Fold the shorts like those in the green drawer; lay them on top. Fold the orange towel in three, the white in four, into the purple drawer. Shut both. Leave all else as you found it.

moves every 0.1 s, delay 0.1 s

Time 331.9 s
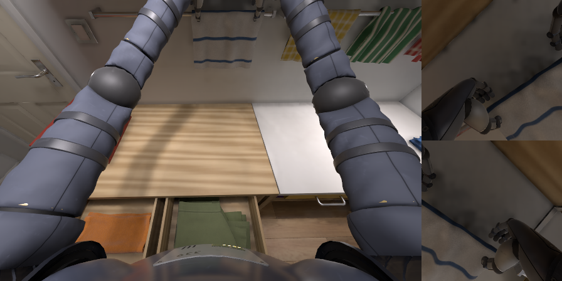C552 R542529426500579561500439579044t515517625i521576626m504576625r488577622l473579609e571549316 L489529426500579562500562421043t515481624i521424625m504423625r487423622l473421609e448544319 E500552

R500508506 L500508506t500501500i500499500m501500500
R500505504 L500505503i500500501m501500500
L500502501
Li500501500
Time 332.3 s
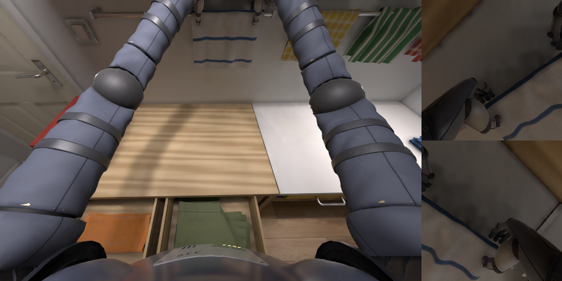C552 R542532429500579561500439579043t515518625i521576626m504576625r488576622l473578609e570550316 L489532428500579562500562421042t515481624i521424626m504424625r487424622l472422609e449545319 E500552

Lm499500500
hold
hold
R499499500
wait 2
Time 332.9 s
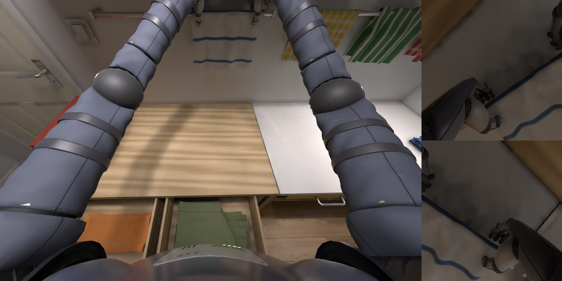C552 R542532429500579561500439579043t515518625i521576626m504576625r488576622l473578609e570550317 L489532428500579562500562421042t515482624i521425625m504424625r487424622l472422609e449545319 E500552

hold
Rt500504500i500495500m500496500r500496500l500496500 Lt500497500i500504500m500504500r500505500l500504500
Rt500508500i500492500m500492500r500492500l500493500 Lt500490500i500510500m500511500r500510500l500511500
Rt500505499i500497499m500498499r500494500 Lt500496500i500502500m500501500r500505500l500506500
Rt500502500i500497500m500497500r500498500l500498500 Lt500499500i500502500m500502500r500503500
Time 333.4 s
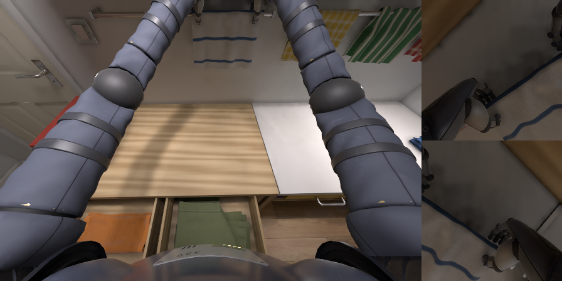C552 R542532429500579562500438579033t515523625i521570626m504571625r488571622l473573609e570550317 L489532428500579562500562421031t515476624i521431625m504431625r487431622l472429609e449545319 E500552

Rt500504500i500495500m500495500r500495500l500495500 Lt500498500i500504500m500504500r500503500l500503500
Rt500503500i500496500m500496500r500496500 Li500505500m500505500
Rt500504500i500496500m500495500r500496500 Li500504500m500505500
Rt500503500m500499500r500494500l500495500 Lt500496500
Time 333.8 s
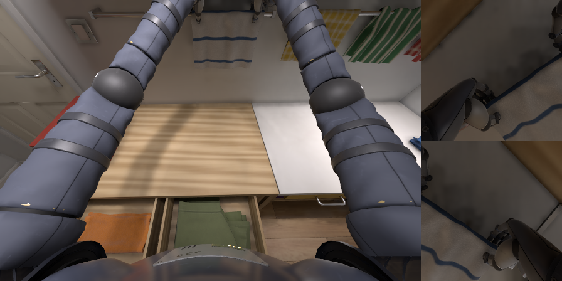C552 R542532429500579562500438579025t515526624i521566625m504567625r488566622l473568609e570550317 L489532428500579562500562421025t515474624i521434625m504434625r487434622l472432609e449545319 E500552

Rt500507498i500496499m500498499r500495500 Li500503500r500506500l500506500
Rt500501500i500499500m500499500r500497500 Lt501492498i500506498m501502499
Rt500505499i500497500m500498500r500497500l500497500 Lt501488497i500508498m501504499r500506500l500506500
Rt500508498i500496499m500497500 Li500507498m500504499
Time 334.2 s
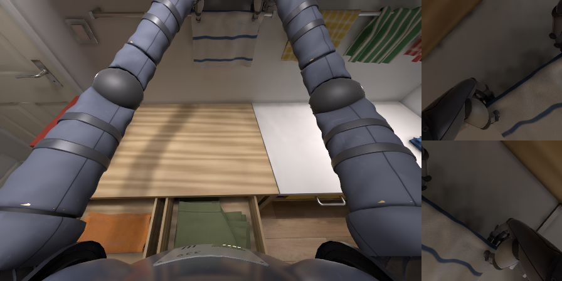C552 R542531429500579562500438579019t515530624i521563625m504565625r487563622l473564609e570550317 L489532428500579562500562421019t515470624i521437625m504435625r487438622l472437609e449545319 E500552

Rt501511497i500494498m500496499r500496500
R500499499t501511497i500494498l500498500 L500499499m500503499r501504498l500501500
R500499498 L500498498t501492498i499507498r501505498l500501500
R500498498r501495498 Lm500504499
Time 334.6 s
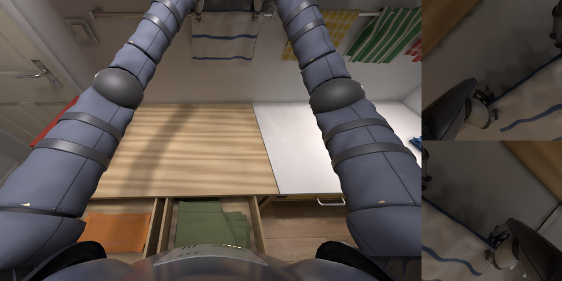C552 R542531429500579562500438579016t515532623i521562625m504563625r487562623l473561609e570550317 L489532428500579562500562421015t515467623i521438625m504437625r487439623l472440609e449545319 E500552

R500497497m500497499 L500497497r500504499l500501500
L500496496
R500496497r500496498 L500495496t501491498l500501500
R500496496t501511497 L500495495
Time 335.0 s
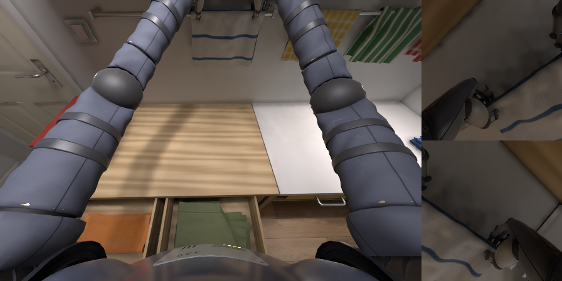C552 R542531428500579561500439579015t515532624i521562625m504562625r488562622l473560609e570550316 L489531428500579561500561421015t516468623i521438625m504437625r487439623l472441609e449545318 E500552

R500496496 Li500508498
R500496496r500498499 L501494495t500490497l500501500
R500496496i499494499l499499500 Lm501505498r501504498
R500496496 L501493494l500501500
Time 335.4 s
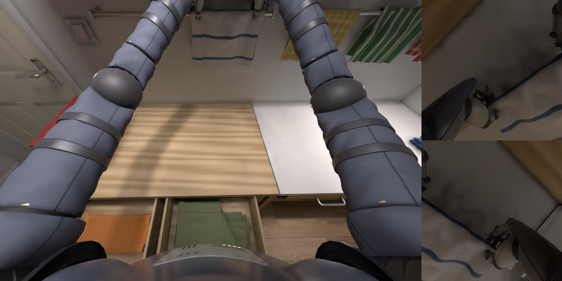C552 R542530427500579561500439579015t516532624i521561625m504562625r487560621l473560609e570549316 L489531428500579561500561421015t516467624i521438626m504437625r487439623l472442609e449545318 E500552

hold
R500497497t501511497i500494498m500497499l500499500 L501493494
R500497497 L501494494t501490497i499509497m500506498r500503499
R500498497
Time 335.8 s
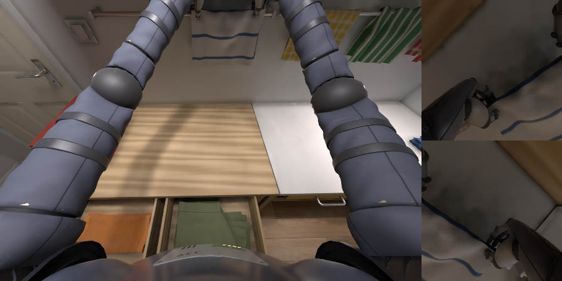C552 R542529427500579561500439579009t516535623i521559625m504560624r487559621l472559609e571549316 L489530427500579562500562421015t515467624i521438626m505437625r488441622l472442609e448545319 E500552

R500500499m500499500l500499500 L500500499
R500500501t500503499i500498500 L499502501i500504499r500501500l500501500
Rm500499500 L499501501
R500498499m500498500 L499501500
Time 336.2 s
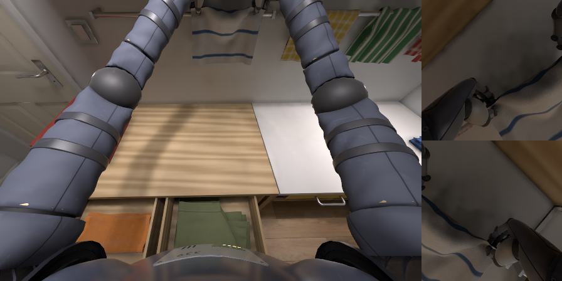C552 R542529426500579562500438579002t516541621i521556624m504559624r487559621l472558609e571549316 L489528426500579562500562421002t516459621i520444624m504441624r488442621l472443609e448545319 E500552

Rt500504499i500497499l500499500 L500500500t500497499i500504499m500502500
R500499499m500498500 L500500500l500501500
R500499499 L500499499
R500498499m500498499l500499500 Lt500496499i500504499
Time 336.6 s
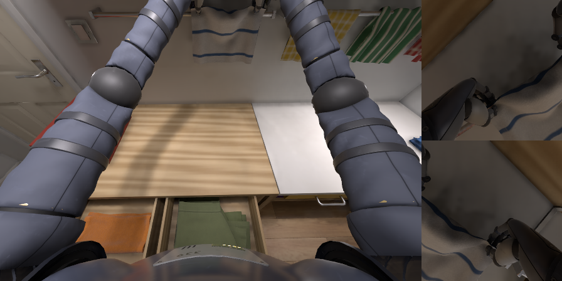C552 R542528426500579562500438579001t516541622i521556624m504558624r487559621l472557609e571549316 L489528426500579562500562421002t516460621i521444624m504442624r488443621l472443609e448544319 E500552

R500498499t500504499i499496499e503497499 L500499499m500502499l500501500
R500498499l500499500 L499498498i500504499
R501498499 L500498498i500505499l500501500
R500497498t500505499i500496499l500499500 L500498498m500502500
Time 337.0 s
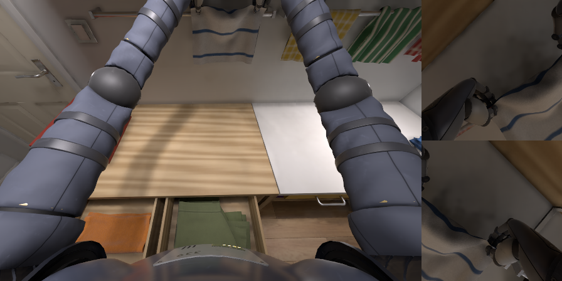C552 R542527426500579562500438579000t516541622i520556624m504557624r487559621l472556609e572548316 L489527425500579562500562421001t516459622i521445624m504443624r488443621l473445609e448544319 E500552

R500497497m500498500 L500497498t500495499
R500497497 L500496498m500502500l500501500
R500497497t500506498i500495498m500497500l500499500 L500496497i499505498
R500497498i500494498 L500497497t500494498m500503499l500501500
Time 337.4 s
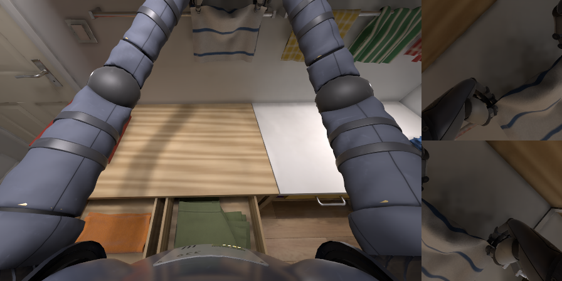C552 R542526425500579561500439579000t516542622i521556625m504557625r487559621l472555609e572548316 L489526425500579562500562421000t516459622i521445625m504444624r488443621l473446609e447544319 E500552

R500497498l500499500 L499497498l500501500
Rl500499500 Li500506498
R500499499m501497499 L500499499
hold
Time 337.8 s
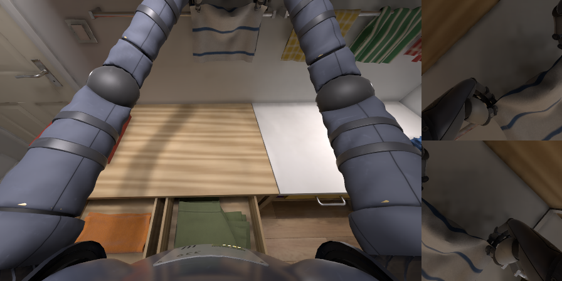C552 R542525424500579562500438579000t516541622i521556625m504557625r487559621l473554609e572548316 L489526424500579562500562421000t516459622i521445625m504445624r488443621l473447609e447544319 E500552

hold
Rt500507498
hold
hold
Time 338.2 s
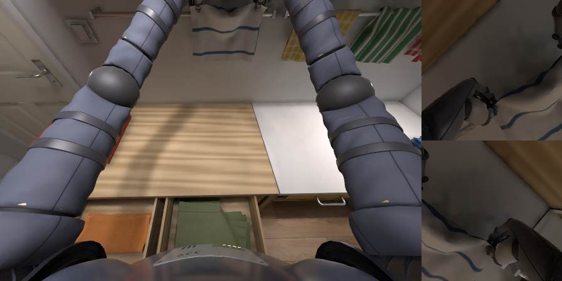C552 R542525424500579562500438579000t516542623i521556625m504556625r487559621l473554609e572548316 L489526424500579562500562421000t516460622i521445625m504445624r488443621l473447609e447544319 E500552

Ri499493498l500499500 L499500500
hold
Rm500497499
Rm500496499
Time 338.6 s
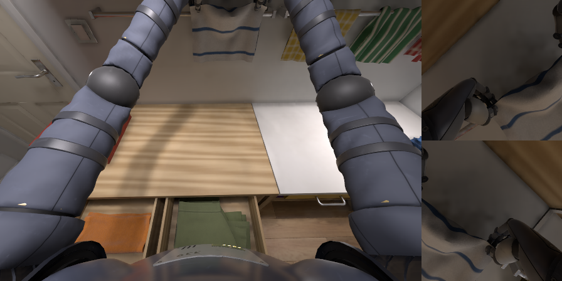C552 R542525424500579562500438579000t516541623i520556625m504556625r487559621l473553609e572548316 L489526424500579562500562421000t516460622i521445625m504445624r488443621l473447609e447544319 E500552

Rt500508497
hold
Ri500493498l500499500
hold
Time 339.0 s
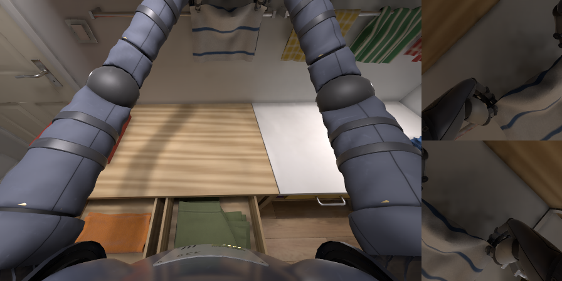C552 R542525424500579562500438579000t516541623i520556625m504556625r487559621l473553609e572548316 L489526424500579562500562421000t516460622i521445625m504445624r488443621l473447609e447544319 E500552

hold
Rt500509497i500493497
hold
hold
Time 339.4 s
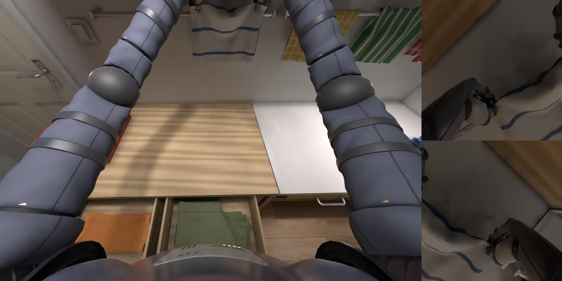C552 R542525424500579562500438579000t516541623i521556625m504556626r487559621l473552609e572548316 L489526424500579562500562421000t516460622i521445625m504445624r488443621l473447609e447544319 E500552

Rm500496498
hold
hold
hold
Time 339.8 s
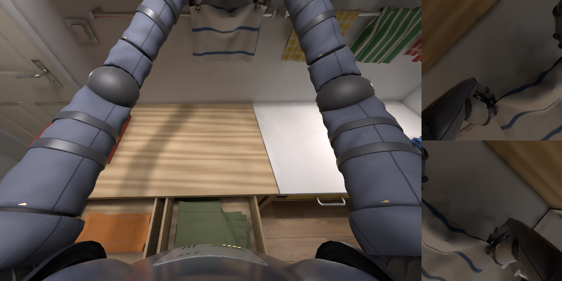C552 R542525424500579561500439579000t516541623i521556625m504556626r487559621l473552609e572548316 L489526424500579562500562421000t516460622i521445625m504445624r488443621l473447609e447544319 E500552

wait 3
R500498498 L499498498
R500496497t501517493i499488496m500494497r500499500 L499496497t501485494i499511496m500505498r500502499
R500495497t503528485i498482492m500491495r500497499 L499495497t503474487i499517493m500508497r500503499
R500495497t503530484i498480491m501490495 L500495496t503472486i499518492r500503499l500501500
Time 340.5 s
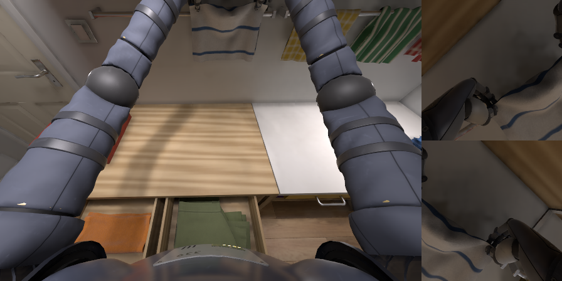C552 R542525423500579561500439579000t516541623i521556625m504555625r487559621l473552609e573548316 L488525423500579562500562421000t516459622i521445625m504445624r488444621l473447609e447544319 E500552

R501495496r501497499 L500495495t503472485i498519491m501508496
R501495494 L500496495t503472485i495518492m501508496r500502500l500502500
R501495492t502530483l500499500 L499495493i493516493m501509496l500502500
R501495489t504527485i493484493m500488494 L499494489i495517492
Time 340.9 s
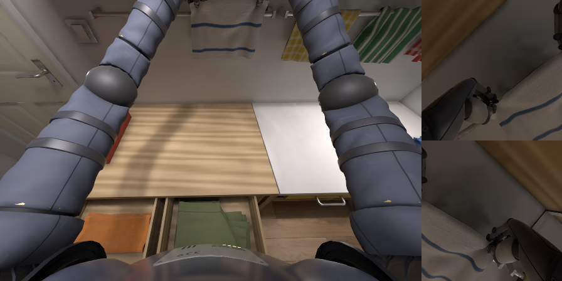C552 R542523421500579562500438579000t515545622i527552625m505557626r488556620l473552609e573547316 L488523421500579562500562421000t514455621i524447625m505446624r488447620l473448609e446544319 E500552

R501494486 L499494485i498519491r500502500e489502500
R502494484 L498495484l500501500
R501496489t505527485l500499500 L499497490i500520491
Ri493484492m501487494 L499499496r500502499
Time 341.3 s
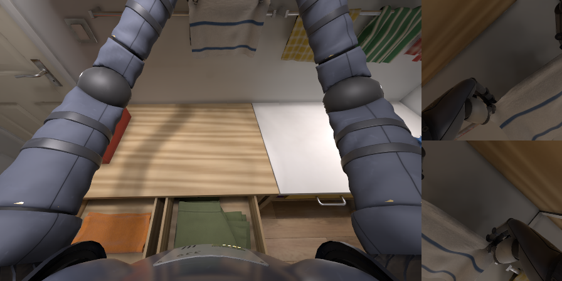C552 R542520416500579562500438579000t515545622i527552625m504557626r488555620l473551609e576548315 L488520416500579562500562421000t513455621i520446625m504445625r488449620l473450609e442544319 E500552

R501501500
Rt505527485i494483492 Lt506474486m500511495
Ri497481491
hold
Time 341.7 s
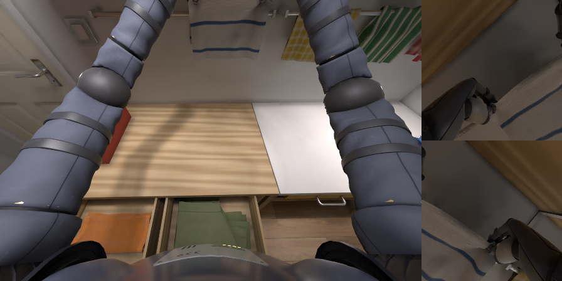C552 R542520415500579561500439579000t512546621i522554625m504558627r488555620l473550609e577548315 L488520415500579562500562421000t513455621i521446625m504445625r488450619l473450609e442545319 E500552

Lt506473486
hold
Rt506527485 Ll500501500
Li498521490m501512494
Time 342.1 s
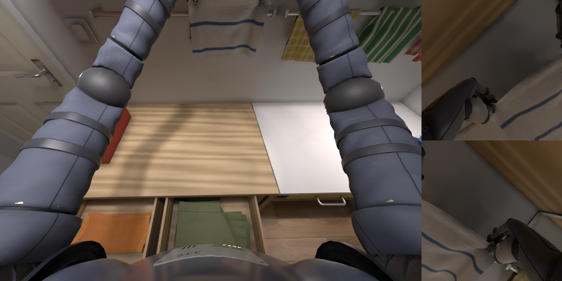C552 R542520416500579561500439579000t513546621i524553625m505558627r488555620l473550609e577548315 L488520415500579562500562421000t513455622i521446626m503445626r488450619l473450609e442545319 E500552

Lt506473485
hold
Lm502511495
hold
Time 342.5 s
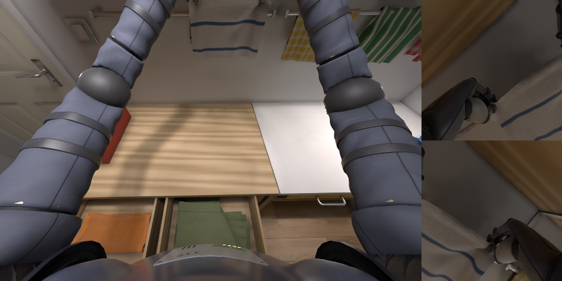C552 R543520416500579561500439579000t513546621i524553625m505558627r488555620l473550609e577548315 L488520415500579562500562421000t514455622i523446626m503446625r488450619l473451609e442545319 E500552

hold
hold
hold
hold
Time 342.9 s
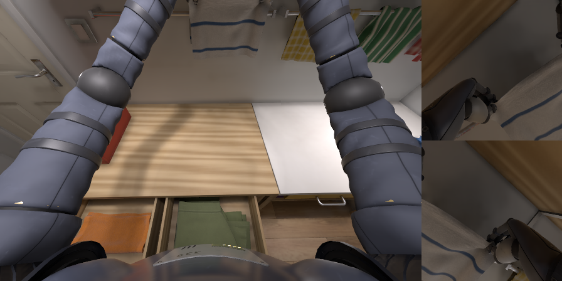C552 R543520416500579561500439579000t513546621i524553625m505558627r488555620l473550609e577548315 L488520415500579562500562421000t514455622i523446626m504446625r488450619l473451609e442545319 E500552

hold
hold
hold
hold
